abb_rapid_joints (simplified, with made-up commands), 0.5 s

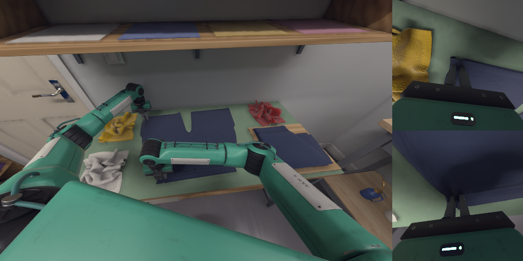R joints 63 -15 -93 91 64 -94 82, 329 235 836, 0 0 -100, 41 -91 0, 10. L joints 53 49 -47 66 63 -91 35, 666 515 835, 0 0 -100, 46 -89 0, 10. Torso joints 642. Base. Head 15 48. Camera 130 24 1431, 64 17 -74, 26 -97 0
T_ROB_R: MoveAbsJ [63.0,-14.9,-93.4,91.1,63.6,-94.0,81.7], v10, fine, tool0;
T_ROB_R: g_MoveTo 10.2;
T_ROB_L: MoveAbsJ [52.6,49.2,-47.4,66.0,63.3,-91.2,35.1], v10, fine, tool0;
T_ROB_L: g_MoveTo 9.8;
Set_torso [641.7];
Set_base [0.0,0.0,0.0];
Set_head [15.0,47.9];

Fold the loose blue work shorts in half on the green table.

T_ROB_R: MoveAbsJ [63.4,-13.9,-93.9,91.9,64.0,-93.4,81.7], v20, fine, tool0;
T_ROB_R: g_MoveTo 3.5;
T_ROB_L: MoveAbsJ [52.8,48.3,-47.7,65.7,63.0,-91.2,35.6], v20, fine, tool0;
T_ROB_L: g_MoveTo 6.9;
Set_base [0.1,-0.1,0.0];
Set_head [14.8,48.0];
